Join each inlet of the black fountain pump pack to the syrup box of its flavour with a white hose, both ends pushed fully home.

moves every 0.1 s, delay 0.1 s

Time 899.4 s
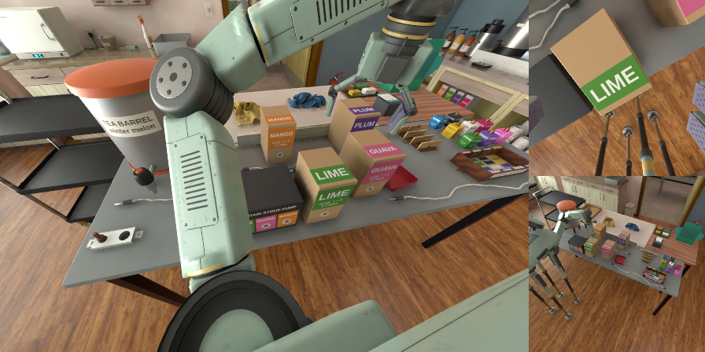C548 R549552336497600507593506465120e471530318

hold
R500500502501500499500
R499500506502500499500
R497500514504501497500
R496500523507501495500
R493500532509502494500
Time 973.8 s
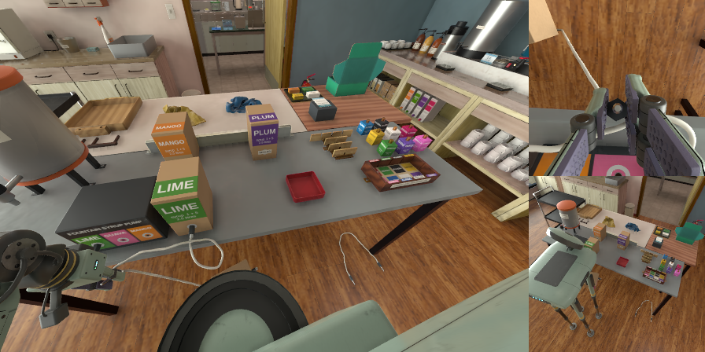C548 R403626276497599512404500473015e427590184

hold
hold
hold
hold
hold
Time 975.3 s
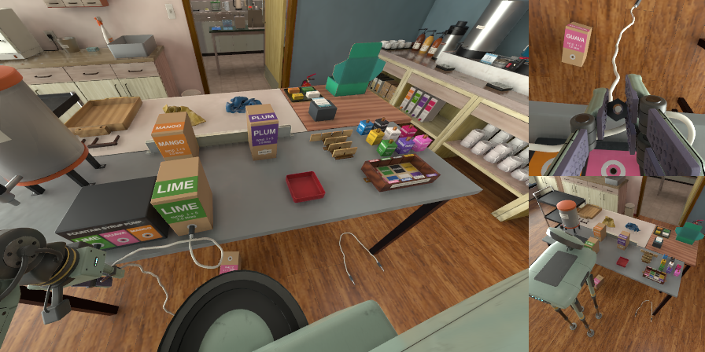C548 R402625277496599513404500471015e426590185

hold
hold
hold
hold
hold
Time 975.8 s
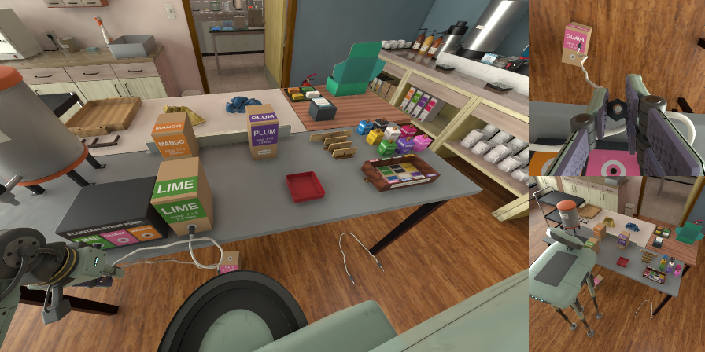C548 R402625277496599513404500471015e426590185

hold
hold
hold
hold
hold
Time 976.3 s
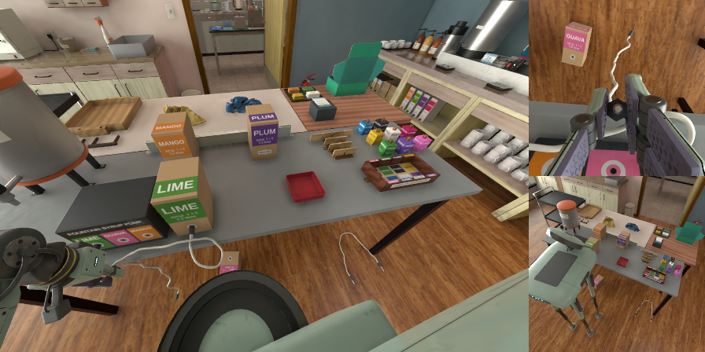C548 R402625277496599513404500471015e426590185

hold
hold
hold
hold
hold
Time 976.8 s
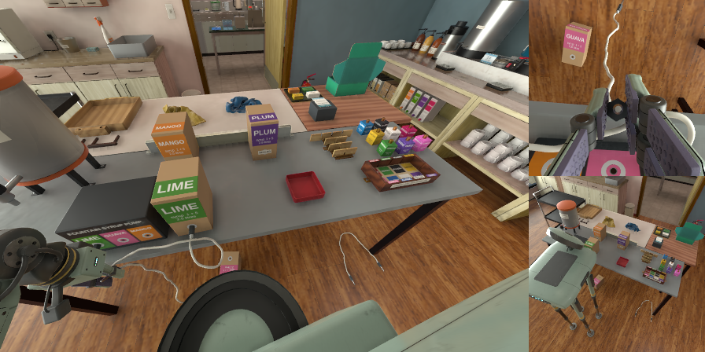C548 R402625277496599513404500471015e426590185

hold
hold
hold
hold
hold
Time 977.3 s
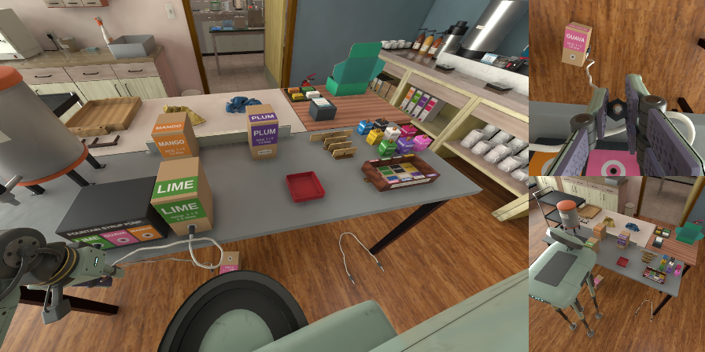C548 R402625277496599513404500471015e426590185

hold
hold
hold
hold
hold
